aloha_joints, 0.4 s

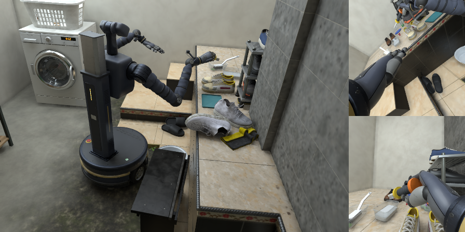R joints 35 29 0 102 -21 -52 68, 681 -458 898, 90 -19 -40, 19 -64 74, 11, tips 15 33 124, 24 64 126, 6 54 124, -10 43 56, -22 41 51. L joints 77 31 -53 81 95 -74 -26, 605 65 816, 6 -19 -98, -32 93 -20, 30, tips 56 -104 74, 27 -144 97, 4 -153 102, -18 -145 97, -40 -123 85. Torso joints 401. Base. Camera -1196 -1170 1564, 75 40 -53, 51 -86 6
[1.351, 0.534, -0.929, 1.422, 1.650, -1.288, -0.447, 0.31, 0.056, -0.104, 0.074, 0.027, -0.144, 0.097, 0.004, -0.153, 0.102, -0.018, -0.145, 0.097, -0.040, -0.123, 0.085, 0.617, 0.515, 0.004, 1.785, -0.363, -0.909, 1.193, 0.12, 0.015, 0.033, 0.124, 0.024, 0.064, 0.126, 0.006, 0.054, 0.124, -0.010, 0.043, 0.056, -0.022, 0.041, 0.051, 0.401, 0.000, 0.000, 0.000]

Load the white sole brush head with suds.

[1.351, 0.534, -0.929, 1.421, 1.650, -1.288, -0.448, 0.31, 0.056, -0.104, 0.074, 0.027, -0.144, 0.097, 0.004, -0.154, 0.102, -0.018, -0.145, 0.097, -0.040, -0.122, 0.085, 0.618, 0.514, 0.003, 1.785, -0.363, -0.909, 1.193, 0.00, 0.022, 0.064, 0.109, 0.019, 0.033, 0.111, 0.006, 0.052, 0.123, -0.011, 0.042, 0.056, -0.022, 0.041, 0.051, 0.401, -0.017, 0.000, 0.002]
